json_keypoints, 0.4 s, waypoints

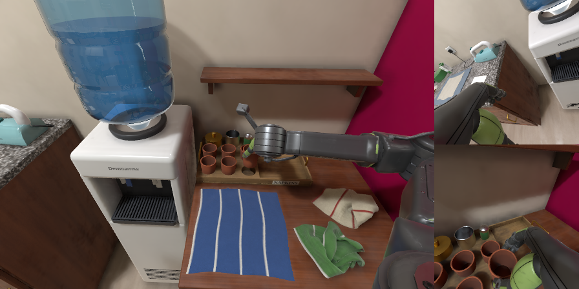R 495 -383 128, 51 12 -85, 24 -97 0, 46, tips 15 15 124, 24 77 125, 6 75 125, -10 43 56, -22 42 51. L 427 283 255, 0 0 -100, -100 0 0, 96, tips 15 12 123, 21 -106 124, 4 -106 125, -13 -107 122, -28 -104 102. Base. Head -28 38. Camera 98 -41 555, 69 -37 -62, -47 -88 0
{"right": {"points": [433.6, -397.6, 229.6, 487.2, -350.6, 127.6, 503.0, -414.9, 127.7], "thumb": [15.1, 15.0, 124.3], "index": [23.6, 76.9, 125.4], "middle": [6.5, 75.4, 125.5], "ring": [-10.3, 43.2, 55.6], "little": [-21.9, 41.9, 50.8]}, "left": {"points": [427.2, 283.5, 375.1, 368.9, 283.4, 255.2, 484.9, 283.4, 255.0], "thumb": [15.0, 12.0, 123.1], "index": [21.1, -105.6, 124.2], "middle": [4.0, -106.2, 125.3], "ring": [-12.6, -106.9, 121.5], "little": [-28.2, -104.4, 102.2]}, "base": [0.0, 0.0, 0.000], "head": [-0.488, 0.665]}

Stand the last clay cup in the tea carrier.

{"right": {"points": [433.8, -397.1, 207.4, 489.2, -357.1, 105.5, 501.5, -407.3, 105.6], "thumb": [16.2, 32.2, 121.4], "index": [22.6, 66.7, 123.3], "middle": [6.2, 66.1, 122.7], "ring": [-10.1, 42.6, 55.6], "little": [-21.4, 41.8, 50.7]}, "left": {"points": [427.3, 283.6, 375.1, 368.9, 283.6, 255.3, 484.9, 283.6, 255.0]}, "head": [-0.488, 0.666]}
